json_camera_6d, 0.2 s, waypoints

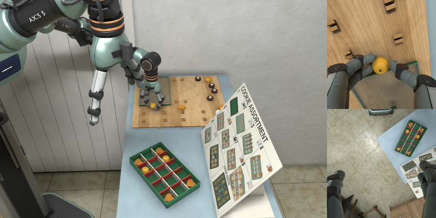R -99 -24 607, 0 78 63, 48 -55 68, 126, tips 0 -75 146, 12 74 147, -12 74 147. L -53 -21 1388, 0 78 63, -94 -21 26, 25, tips 0 21 145, 12 -19 146, -12 -22 147. Base. Camera 1741, 0 -78 -63
{"right": {"position": [-0.099, -0.024, 0.607], "rotation": [-0.878, -0.298, 0.373, 0.478, -0.551, 0.684], "gripper": 0.126, "thumb": [0.000, -0.075, 0.146], "index": [0.012, 0.074, 0.147], "middle": [-0.012, 0.074, 0.147]}, "left": {"position": [-0.053, -0.021, 1.388], "rotation": [-0.334, 0.592, -0.734, -0.943, -0.206, 0.263], "gripper": 0.025, "thumb": [0.000, 0.021, 0.145], "index": [0.012, -0.019, 0.146], "middle": [-0.012, -0.022, 0.147]}, "base": [0.000, 0.000, 0.000]}

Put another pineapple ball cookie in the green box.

{"right": {"position": [-0.099, -0.025, 0.607], "rotation": [-0.878, -0.299, 0.373, 0.478, -0.552, 0.684], "gripper": 0.126, "thumb": [0.000, -0.075, 0.146], "index": [0.012, 0.074, 0.147], "middle": [-0.012, 0.074, 0.147]}, "left": {"position": [-0.051, -0.028, 1.358], "rotation": [-0.354, 0.586, -0.729, -0.935, -0.220, 0.278], "gripper": 0.010, "thumb": [0.000, 0.019, 0.144], "index": [0.012, -0.019, 0.146], "middle": [-0.012, -0.018, 0.146]}, "base": [0.000, 0.000, 0.000]}
